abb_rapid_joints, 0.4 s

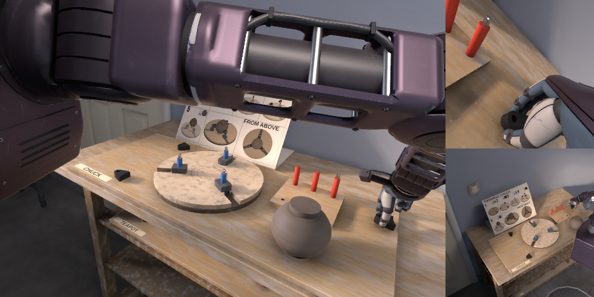R joints 72 89 -109 72 113 -18 -14, 384 -592 875, 0 0 -100, 96 -27 0, 23, tips 13 19 104, 20 51 105, 5 58 105, -8 34 54, -18 33 49. Torso joints 709. Base. Camera -180 -327 1239, 90 18 -40, 21 -98 5
MoveAbsJ [71.6,89.2,-109.2,71.9,113.3,-18.0,-14.4], vmax, fine, tool0;
g_MoveTo 22.9;
Set_thumb [12.7,19.0,104.4];
Set_index [20.0,51.2,105.4];
Set_middle [5.4,57.7,105.0];
Set_ring [-7.9,33.9,53.7];
Set_little [-18.1,32.8,48.7];
Set_torso [709.2];
Set_base [0.0,0.0,0.0];

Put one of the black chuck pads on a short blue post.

MoveAbsJ [74.2,92.4,-105.4,75.4,104.7,-23.4,-8.1], vmax, fine, tool0;
g_MoveTo 7.2;
Set_thumb [13.7,27.0,103.4];
Set_index [19.0,46.2,104.4];
Set_middle [5.4,53.7,104.0];
Set_ring [-8.8,33.9,50.3];
Set_little [-17.4,32.8,45.7];
Set_base [0.0,-0.1,0.0];
